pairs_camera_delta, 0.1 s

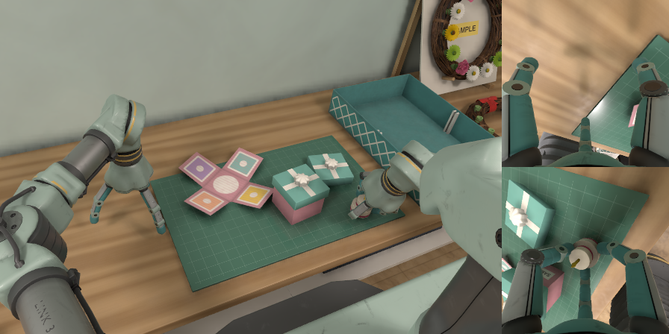R 264 89 956, -15 38 91, 17 92 -36, 40, tips 0 -28 146, 25 14 147, -25 14 147. L -254 91 892, -9 74 67, 12 -66 75, 142, tips 0 82 147, 71 -41 147, -71 -41 147. Base. Camera 1540, 7 -73 -68

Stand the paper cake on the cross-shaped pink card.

R: position x=+4 y=-39 z=-36 grip=-15 thumb thumb_x=+0 thumb_y=+3 thumb_z=-1 index index_x=-6 index_y=-4 index_z=-2 middle middle_x=+6 middle_y=-3 middle_z=-2 | L: position x=+0 y=+0 z=+0 | base forward=+0 left=+0 turn_left=+0.0
